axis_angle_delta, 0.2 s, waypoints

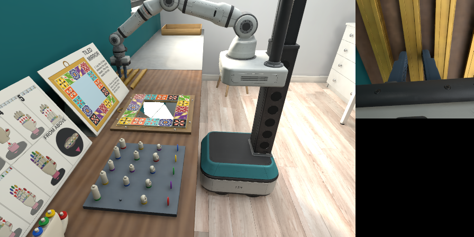R 763 -13 21, 0 0 -100, -100 0 0, 24. Base. Camera 262 1230 502, 11 -84 -53, -99 -11 -3

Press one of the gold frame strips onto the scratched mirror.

position: 0.0 0.0 0.9; rotation: 0.00 0.03 1.00 0.5; gripper: 1.4
base: 0.0 0.0 0.0
